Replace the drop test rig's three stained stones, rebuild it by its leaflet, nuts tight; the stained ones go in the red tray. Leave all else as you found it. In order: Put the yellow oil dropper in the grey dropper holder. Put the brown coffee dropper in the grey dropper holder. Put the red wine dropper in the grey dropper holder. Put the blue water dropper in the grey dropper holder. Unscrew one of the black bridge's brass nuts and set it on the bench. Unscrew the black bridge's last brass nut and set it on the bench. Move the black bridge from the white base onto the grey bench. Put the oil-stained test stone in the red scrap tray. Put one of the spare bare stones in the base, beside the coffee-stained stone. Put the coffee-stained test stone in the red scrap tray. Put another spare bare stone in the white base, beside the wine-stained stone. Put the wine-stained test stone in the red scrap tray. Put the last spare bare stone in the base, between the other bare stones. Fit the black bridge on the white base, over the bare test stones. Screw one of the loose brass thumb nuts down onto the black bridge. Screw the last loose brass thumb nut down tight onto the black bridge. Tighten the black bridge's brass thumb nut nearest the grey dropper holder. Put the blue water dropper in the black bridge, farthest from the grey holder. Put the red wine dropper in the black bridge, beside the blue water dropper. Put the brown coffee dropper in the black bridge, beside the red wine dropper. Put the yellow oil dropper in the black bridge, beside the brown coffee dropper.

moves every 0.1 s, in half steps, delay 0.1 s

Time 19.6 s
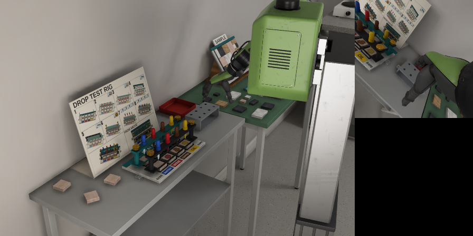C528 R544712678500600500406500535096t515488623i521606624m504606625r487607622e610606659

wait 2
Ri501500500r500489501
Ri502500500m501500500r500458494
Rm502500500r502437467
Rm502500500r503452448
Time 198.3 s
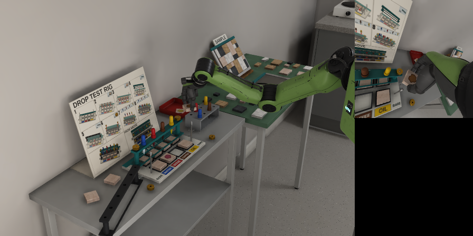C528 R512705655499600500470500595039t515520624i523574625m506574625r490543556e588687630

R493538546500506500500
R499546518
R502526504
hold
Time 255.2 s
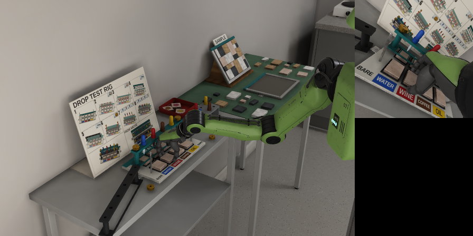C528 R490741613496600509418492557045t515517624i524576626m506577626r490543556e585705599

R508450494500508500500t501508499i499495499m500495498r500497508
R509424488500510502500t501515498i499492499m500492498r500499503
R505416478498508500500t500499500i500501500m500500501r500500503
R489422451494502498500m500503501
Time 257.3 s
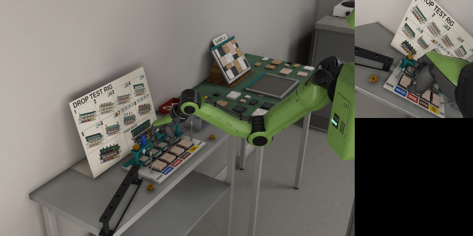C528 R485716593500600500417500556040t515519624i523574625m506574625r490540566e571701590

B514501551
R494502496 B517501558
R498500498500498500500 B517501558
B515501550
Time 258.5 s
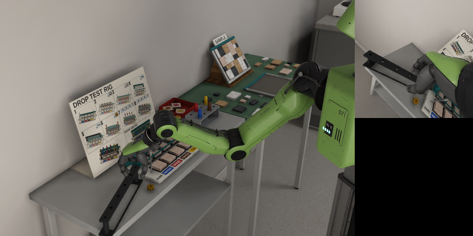C528 R463716548500600500406500533040t515519624i523574625m506574625r490540566e547701567

hold
hold
R476518499500496500500
R452536495500494500500
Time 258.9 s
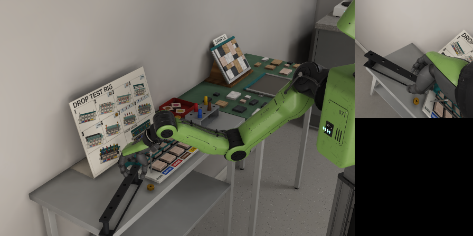C528 R462716548500600500406500533040t515519624i523574625m506574625r490540566e547701566

R442544495500492500500
R448538495500492500500
R468522498
R488508499500498502500
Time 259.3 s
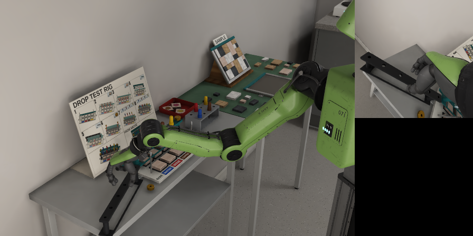C528 R452725547501600500404501528041t515519624i523574625m506574625r490540566e543698563

hold
hold
hold
hold
hold
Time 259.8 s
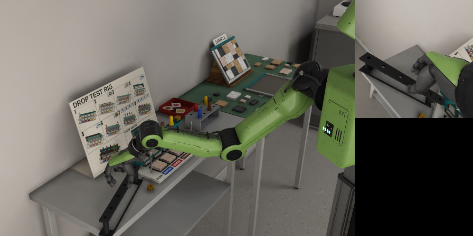C528 R451725547500600500404500528041t515519624i523574625m506574625r490540566e542698562

R500498500
R500498502
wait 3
R500514500
R498530502500498500500
R498538500
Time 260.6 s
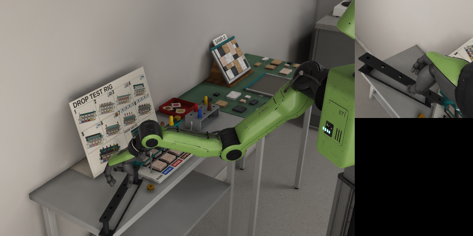C528 R451726548500600500404500528041t515519624i523574625m506574625r490540566e543698562

R498532500500498500500
R500520500500498500500
hold
hold
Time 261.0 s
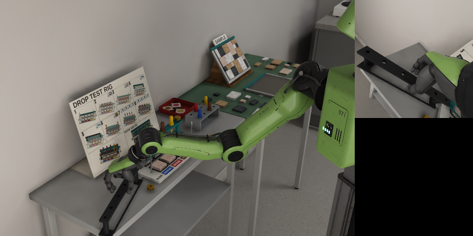C528 R450732548500600500404500526041t515519624i523574625m506574625r490540566e544699562

hold
Rt500505500i500495500m500495500
hold
Rt500505500i500495500m500495500
Rt500504500i500495500m500495500
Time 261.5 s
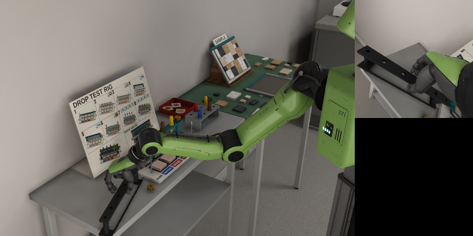C528 R451732548500600500403500526033t515523624i523571626m506571625r490540566e544699562

Ri500495500m500495500
Rt500498500i500495500m500495500
Rt499500500i500499500m500499500
Rt500509498i500497499m500498499r500500499
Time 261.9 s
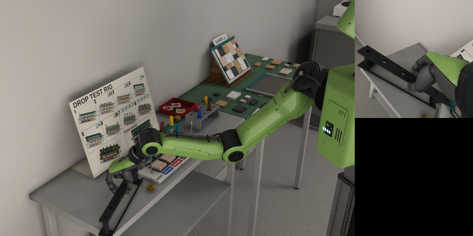C528 R451732548500600500403500526026t515524624i523566626m506566625r490540566e544699562

Rt501517496i499494498m500495498r500500497
Rt502521494i499491497m499492497
Rr500500497
Ri499490497m499491496r500500497
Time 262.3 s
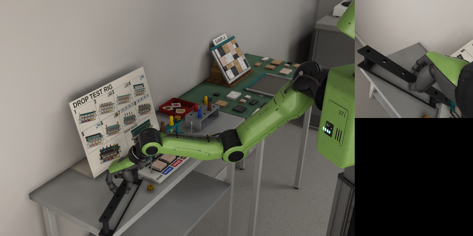C528 R451732548500600500403500526023t515527624i524565625m506565625r490540564e544699562

Rr500500497
Rr500500497
hold
R502484498m500491497r500501497
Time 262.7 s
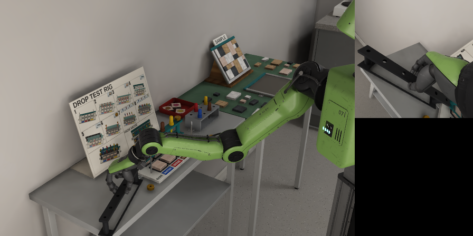C528 R451732548500600500403500526023t515527624i524565625m506565625r490540560e544699562

R502454498500502500500
R509426488
R522412469500496500500r500501498
R535410452500490500500
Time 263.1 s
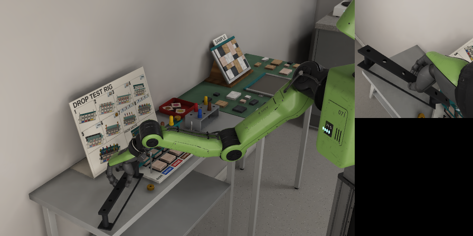C528 R452723546500600500404500527023t515527624i524565625m506565625r490541557e543698562

R541412444500486500500
R541420446500484500500
R535430454500484500500
R524450465500488498500
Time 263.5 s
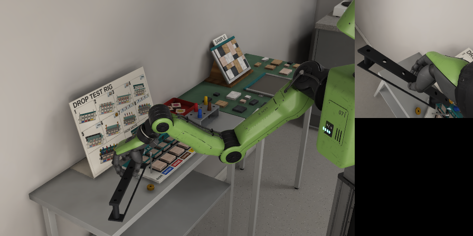C528 R460706536499600500401499517023t515527624i524565625m506565625r490542556e541697558

R513476483
hold
hold
hold
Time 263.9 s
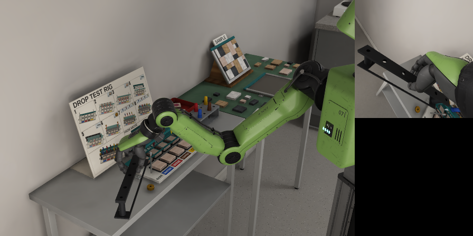C528 R462701533500600500401500513023t515527624i524565625m506565625r490542556e540696555

B500500496
B498500487
B496500472
R502498504 B494500457
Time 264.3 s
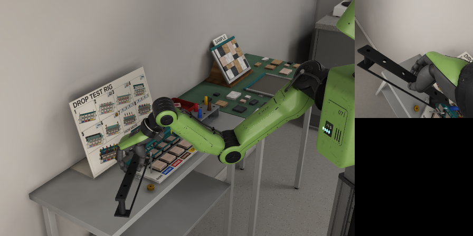C528 R463701537500600500401500516023t515527624i524565625m506565625r490542556e541696556

B493500443
B492501433
R502498500 B491501427
R502498500 B490501423
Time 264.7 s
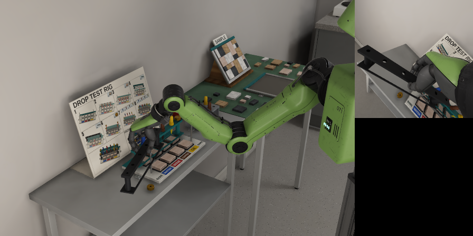C528 R471701566500600500405500532023t515527624i524565625m506565625r490542556e550696570

B490501423
B490501425
B491501431
B492501440
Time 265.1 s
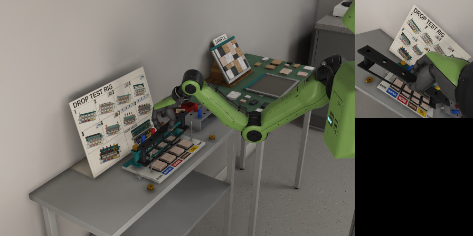C528 R489701602500600500414500552023t515527624i524565625m506565625r490542556e567696589

B494500451
R498498498 B496500465
B498500479
hold
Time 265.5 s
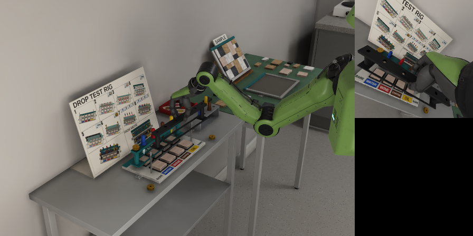C528 R503701620500600500422500562023t515527624i524565625m506565625r490542556e580696598

R498500498
hold
hold
hold
